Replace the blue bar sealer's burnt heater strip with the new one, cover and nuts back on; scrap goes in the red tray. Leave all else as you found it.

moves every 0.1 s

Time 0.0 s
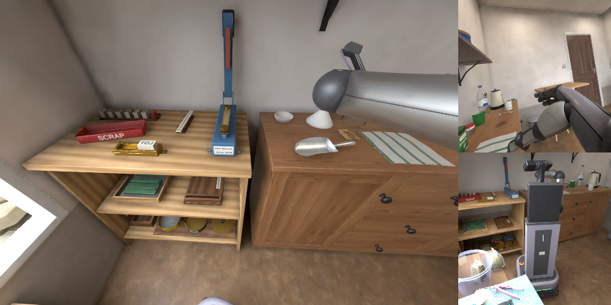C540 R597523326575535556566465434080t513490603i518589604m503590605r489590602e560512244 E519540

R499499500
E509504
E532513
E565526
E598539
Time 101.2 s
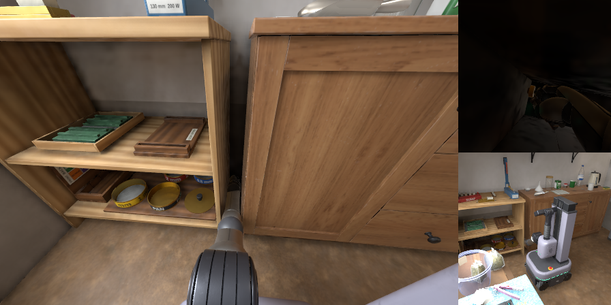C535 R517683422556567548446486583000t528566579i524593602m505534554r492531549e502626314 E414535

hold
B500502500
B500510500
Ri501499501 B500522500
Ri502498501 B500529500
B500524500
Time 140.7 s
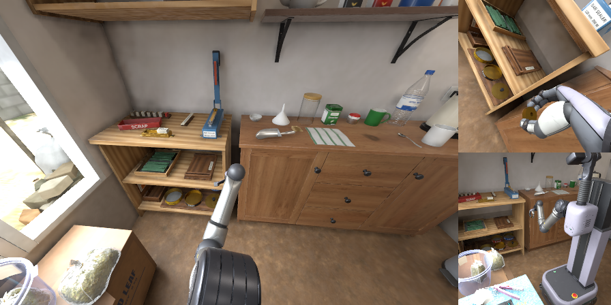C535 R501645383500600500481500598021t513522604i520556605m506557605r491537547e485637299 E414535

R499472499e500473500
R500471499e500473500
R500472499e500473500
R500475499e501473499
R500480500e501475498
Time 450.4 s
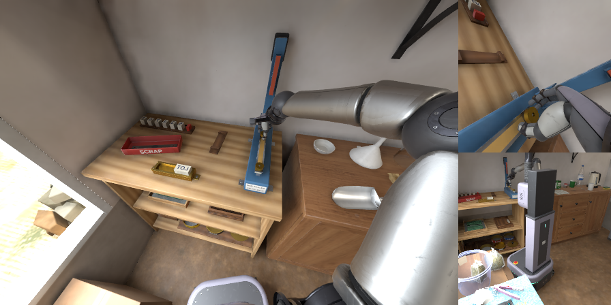C546 R534593367500600498485502599034t513516604i520562606m505562605r492534555e565522280 E493546

R502498501501432500500
R503498500501432500500
R503498500501432501500
R502499499501430501500
R501499499501433502500t500505500i500494500m500496500
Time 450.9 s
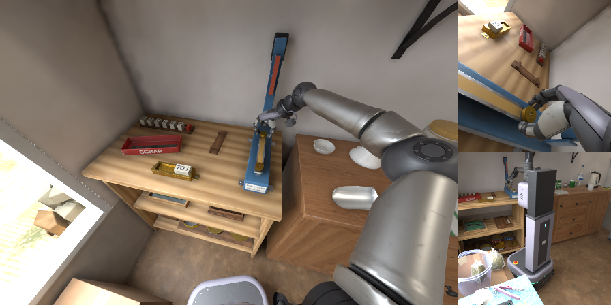C546 R536592368501600499411502545033t513517604i520562606m505562605r492534555e579545288 E493546

R499499499501444502500
R497499499501459502500i500494500m500496500
R498499498501477501500t499504500i500496500m500496500
R499499498500493500500t500504499i500497499m500499500
R499499499500509500500t500510498i499495499m500497499r500500498
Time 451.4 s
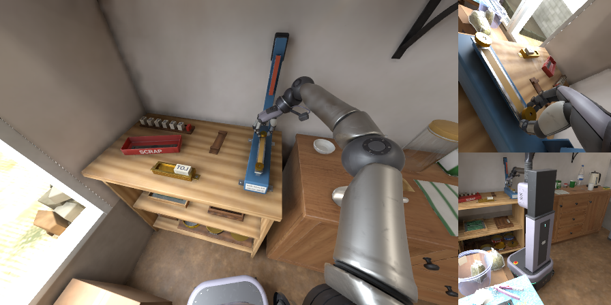C546 R535593368500600500400500503023t513521605i520556605m505557605r492534555e570552297 E493546

R499499499500525499500t501515496i499494498m500495498e524493484
R499499499500543499500i499494498r500500497
R499498499500558499500t501515496i499492498m500494498
R499498499501565500500r500500498
R498499499501568501500t502516496i499491498m500493498r500500498
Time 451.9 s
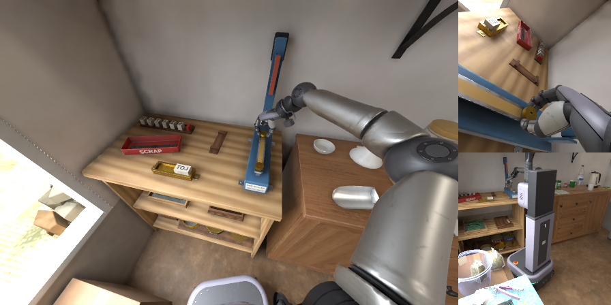C546 R535592368502600499424502565021t512523604i520555605m505556605r492534552e580545287 E493546

R498499499501568502500t502516495r500500498e485447475
R498499499501568501500r500500498
R499499499501569501500r500500498e434437487
R500498499501571500500
R501498500501573500500t505516495m500492497r500501498e409463499
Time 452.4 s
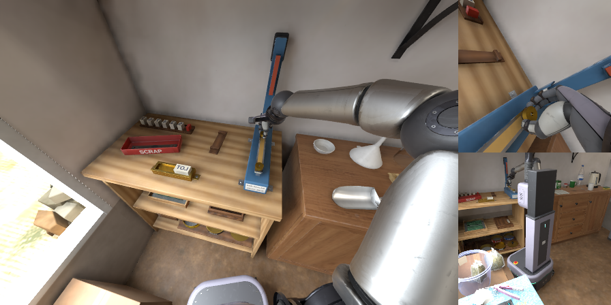C546 R535593367499600498509502600020t511523604i521555605m505557605r492534549e564522280 E493546

R501498500501573499500
R500498500502573499500
R499498499501573499500e435516521
R499498499501572499500i498491497r500501499
R498498499501569499500t501512497i498494498m500496498
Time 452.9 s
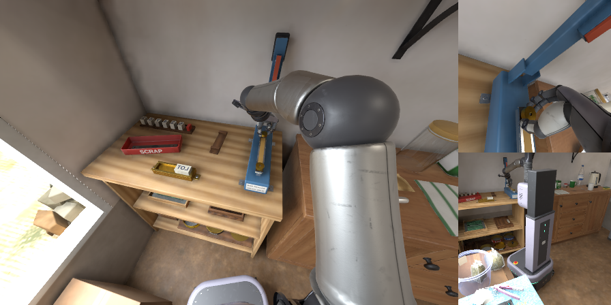C546 R536593368499600500590501544020t514522604i521554605m505555604r492535547e534521286 E493546

R498499499500557499500t500504500i500498500m500499500r499500500
R498499498500540500500t501500500i500502500m500501500r500499501
R498499498500515500500t501499500i501503500m500503500
R499499498500490500500t501497500i500504500m500503500e505492495
R499499499500464500500t501496500i500506500m500505500
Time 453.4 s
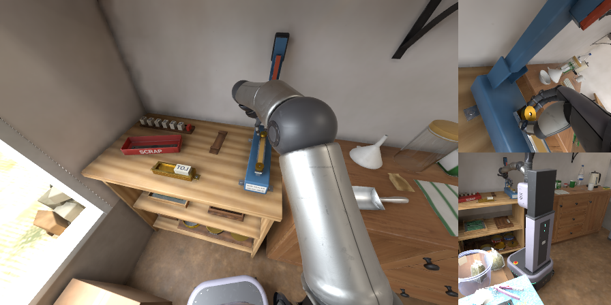C546 R536593368500600500599500512026t514519605i521558605m505559605r492535548e527531292 E493546

R499499499500445500500t500497500r500499503
R499499499500434500500t499498500i499504500r500499505e537463470
R498499498500430500500i499501500r500500506
R498499498500429501500
R497499498500428501500t499500500r500500503
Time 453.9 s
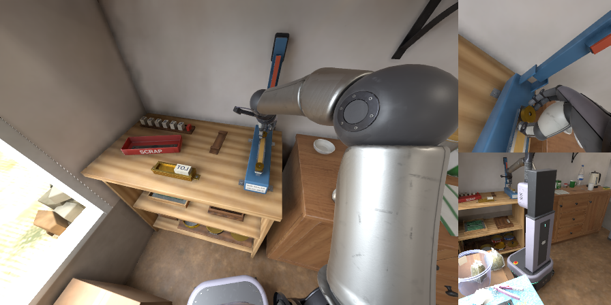C546 R536593368500600499551501586033t513517605i520562605m505562605r492534554e541518282 E493546

R497499498500428501500e588515491
R497499499501428501500
R499499500501430500500
R501498501502431500500
R503498501501432500500
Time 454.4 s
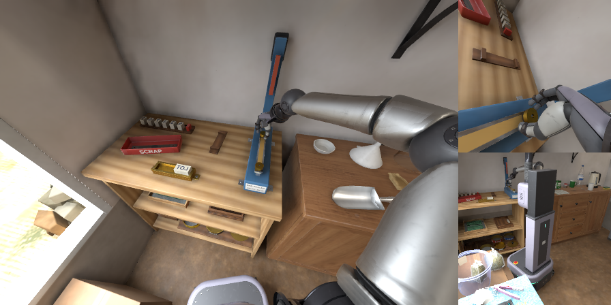C546 R534593368500600499456501590033t513517605i520562605m505562605r492534555e575531282 E493546

R503498500501432501500
R503499500501431501500
R501499499501430502500t500504500i500496500m500497501
R499499499501439502500t500506500i500494500m500496501
R497499498501452502500m500495500
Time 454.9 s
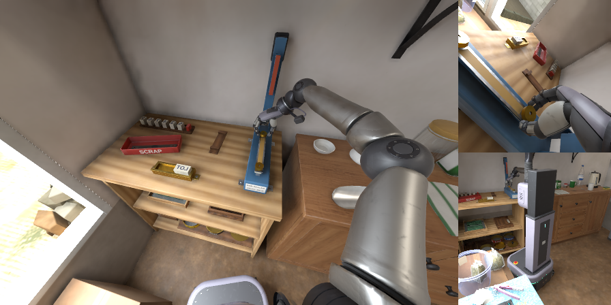C546 R536592368500600499402500520026t513520605i520558606m505559606r492534555e575549293 E493546

R498499498501470501500t500503500i500498500
Rt500505499i499498499
Rt500512497i499495498m500496498r500500498
Rt501518494i499492497m500493497
Rt501517495i499492498r500500497
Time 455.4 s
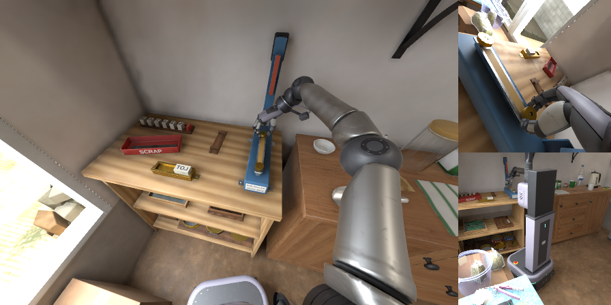C546 R536593368500600500400500501021t513523604i520556605m506556604r492534553e569552298 E493546

Ri499492498m499492497
R498498499500505500500r500500498
R498498499500513500500r500500498
R499498499500528500500m500494498r500500498
R499498500500546499500e536484471
R499498499500559500500r500500498
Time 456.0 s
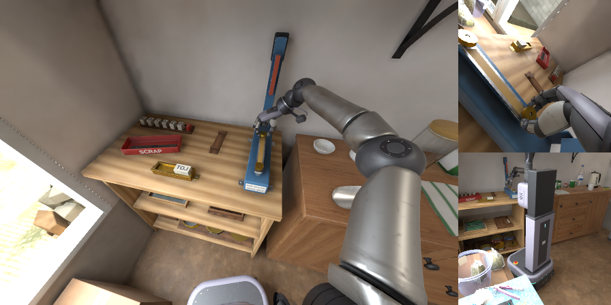C546 R536593368501600499403501526021t513522604i520556605m505556604r492534550e575549293 E493546

R499498499501566500500
R498499499501568501500
R498499499501568501500m500493498r500501498
R498499499501568501500e457438482
R499499499501569501500
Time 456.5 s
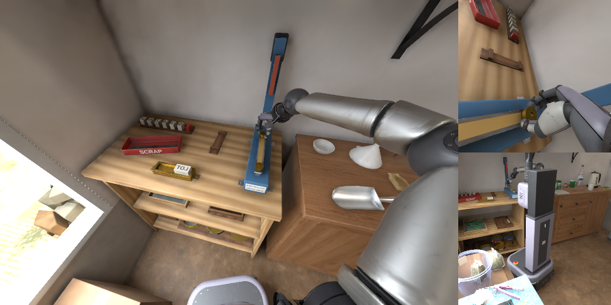C546 R535593368501600499463502593021t512522604i520555605m505557605r492534548e576532282 E493546

R500498500501571501500
R501498500501572500500m500492497r500501500
R501498500501573499500e413484507
R501498499501573499500
R500498499501573499500t501512497i499494499m500494498r500501499
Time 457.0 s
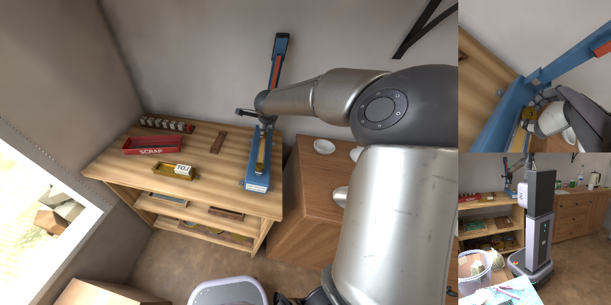C546 R536593368499600499558501581021t513523604i520556605m505556605r492535547e543518282 E493546

R500498499501572499500t501511497e449530528
R499498499501568499500t500508498i499496499m500497499
R498499498500556499500t500503500i500499500m500499500r500500501
R498499498500541500500t500501500i500502500m500502500r500499501
R498500498500524500500t500499500i500503500m500503500
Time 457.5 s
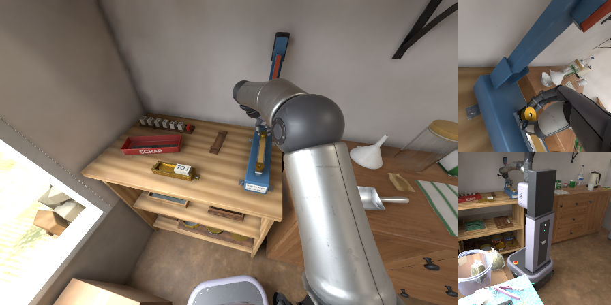C546 R536592368500600500600500508024t513520605i520556605m505556605r492536547e528531292 E493546

R498500498500509500500t501498500i500504500m500504500
R498501498500493500500t501497500i500504500m500504500
R499500499500477500500r500500501
R500499499500458500500t500498500i500502500r500499504e517467478
R500498499500443500500m500501500r500498505
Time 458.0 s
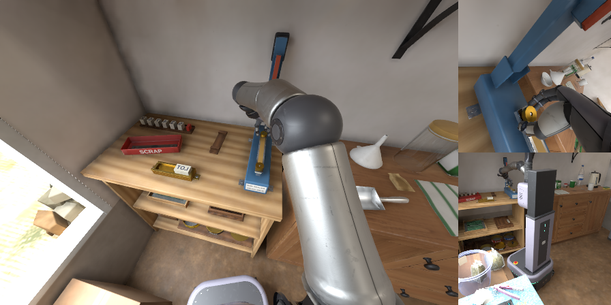C546 R536593368500600500598500519031t513517605i520561605m505561605r492535549e528528291 E493546

R499499498500433500500i500501500r500499505
R498499498500429500500r500500504e550472473
R497499498500428500500r500500503
R497499499500428501500
R497500499500428501500
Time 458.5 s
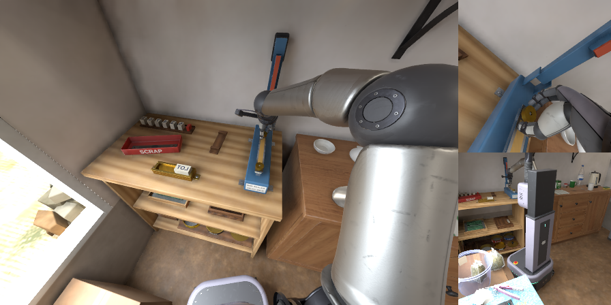C546 R536593368500600499540501592032t513517605i520562605m505562605r492534555e549518281 E493546

R498500499500429501500e594539499
R499499500501430500500
R502498501502432500500
R503498501502432501500
R503498500501432501500
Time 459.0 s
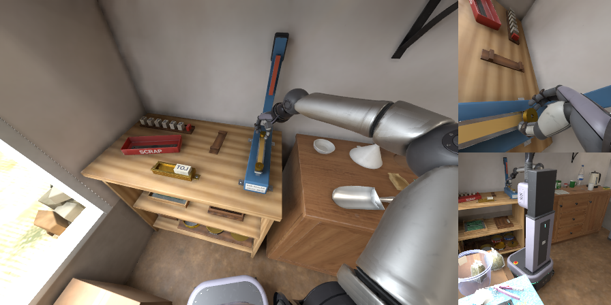C546 R534593368501600499446501584032t513517605i520562605m505562605r492534555e579537283 E493546

R502499499501430501500
R501499499501431501500t499505499i500496500m500496500
R499499499501440502500t499506499i500495500
R498499499501454502500t499506500i500495500m500495500
R498499498500472501500t500504500i500496500m500495500
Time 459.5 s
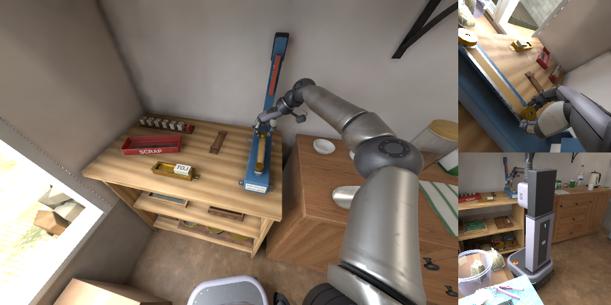C546 R536593368500600499401500513024t513521604i520558605m505558605r492534555e572551295 E493546

R498499498500488500500t500502500i500499500m500499500
R499499499500504499500t500509498i499496499m500497499r500500499
R499499499500519499500t501516495i499494498m500495497r500500497
R500499499500538499500t500514496i499495498m500496498e534487475
R499499499501555500500t500512497i499494499m500495499
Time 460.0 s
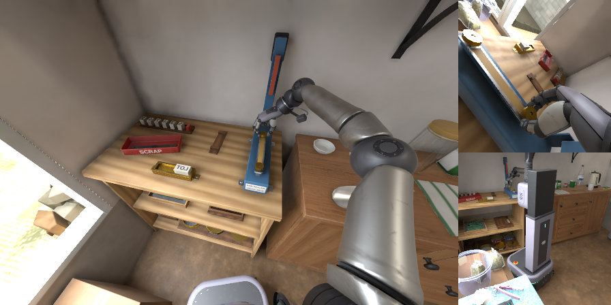C546 R536593368501600499402501520021t513522604i520556605m505557604r492534553e574551294 E493546

R499498499501564500500r500500498
R498498499501567501500t501513496i499493498m499493498r500500498
R498499499501567501500t502515496i499492498m499492497r500500498
R497499499501566501500t502516496i499492498m499491497r500500498
R498499499501567501500t503517495m500492497r500500498
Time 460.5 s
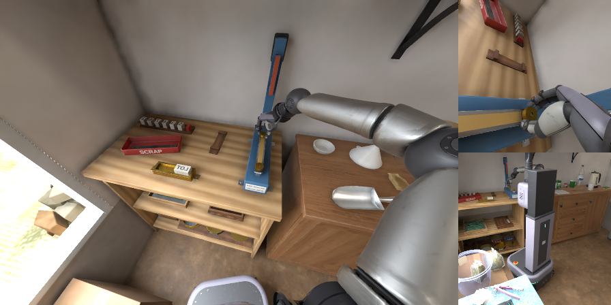C546 R535593368501600499455502589020t511522604i520555605m505556605r492534550e577534282 E493546

R499499499501569501500r500501498
R501498500501572500500
R501498500501573500500
R501498500502573499500
R500498500502573499500t504516495i498492497r500501499
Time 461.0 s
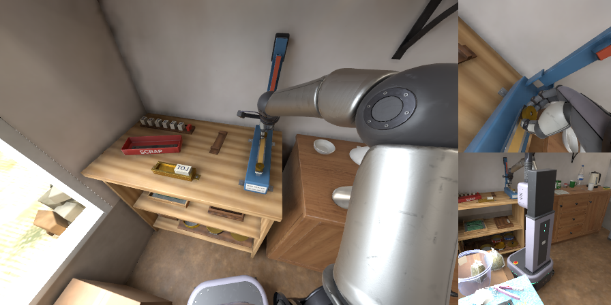C546 R536593368499600499550502587020t513523604i521555605m505556605r492535548e544517281 E493546

R499498499501572499500
R498499499501571499500t502515496i498493498m500494498e456538530
R498499499500562500500t500507498i500497499m500498499
R498499498500549500500t499500500i501501500m500501500r500499501
R498499498500526500500t500499500i501502500m500502500
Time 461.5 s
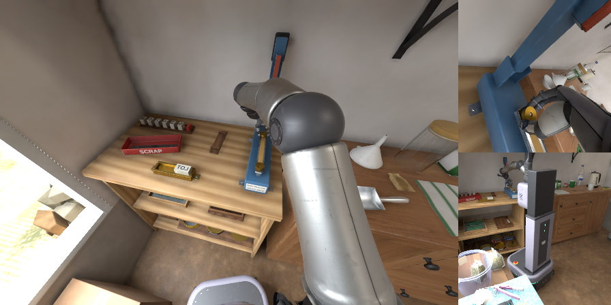C546 R536593368500600501599500513022t512521604i520555605m505556605r492535547e526529291 E493546

R498499498500501500500t501498500i500504500m500503500
R498499498500474500500t501497500i500505500m500504500
R499499499499452500500t501496500i500506500m500505500r500500502
R499499499499438500500t500497500i499504500m500503500r500499505e530462471
R499499499500431500500
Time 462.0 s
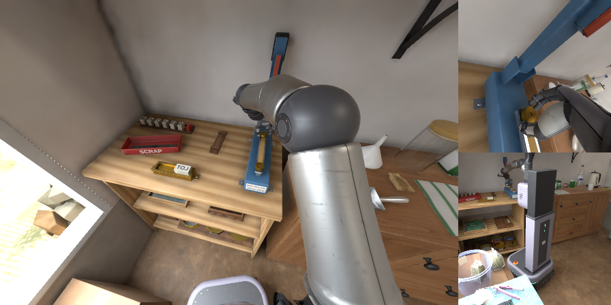C546 R536593368500600500590500544032t513517604i521562605m505562605r492534550e529523287 E493546

R498499498500429500500r500500505
R497499498500428501500r500500503e571487482
R497499498500428501500
R497499499501428501500
R498499500501429501500
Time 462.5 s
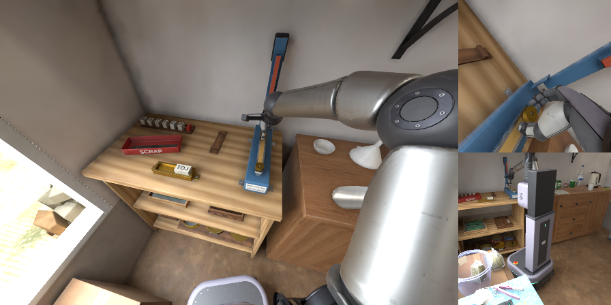C546 R535593367500600498511502599033t513516604i520562605m505562605r492534555e557519280 E493546

R500498501501430500500
R503498501501432500500
R504498500501432501500
R503498500501431501500
R502499499501430502500
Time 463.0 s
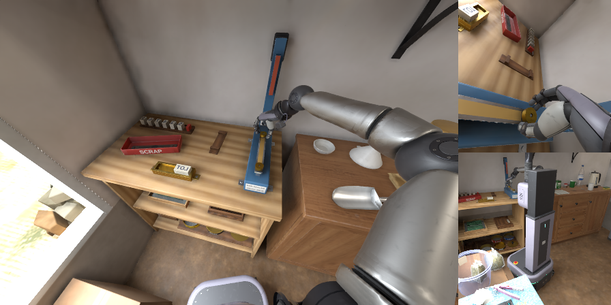C546 R535593368501600498425502566033t513516604i520562605m505562605r492534555e580543286 E493546

R500499499501435502500t500505500i500496500m500496500
R498499499501447502500
R498499498501463501500m500496500
R498499498t500504500i500496500m500496500
R499499498500491500500t499499500i500496500
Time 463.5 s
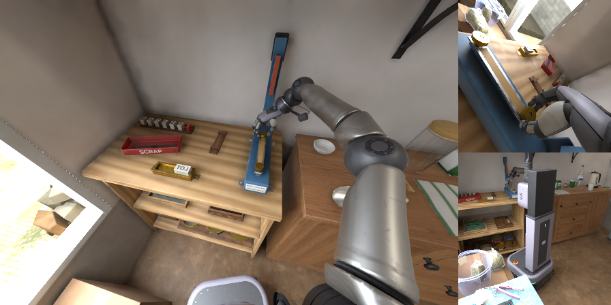C546 R535593368500600500400500503025t513520605i520558605m505557605r492534555e570552297 E493546

R499499499500497500500t500502499i500501500m500501500
Rt500507498i500499499m500499499r500500499
Rt501514497i499497499m500496498r500500497
R499499499500502500500t501519495i499493498m500492497
R498499499500510500500t502525491i499489497m500489496
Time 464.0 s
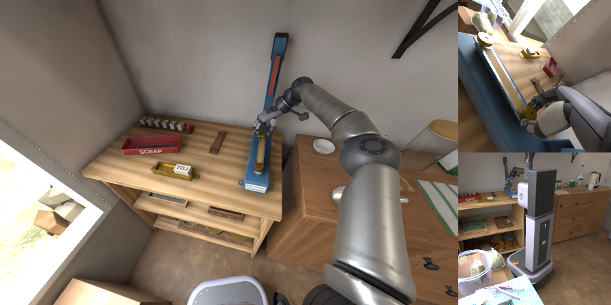C546 R535593368500600499400500501021t513522604i519556605m505556604r492534553e569552298 E493546

R498499499500521500500t503528489i499488496m500487495r500500498
R499498499500539499500r500500498e534487475
R499498499500554499500t503529488i498487496m499487495r500500498
R499498499501564500500t503526490i498489497m499488496r500500498
R498499499501567501500t502523492i498490498m499489497r500500498
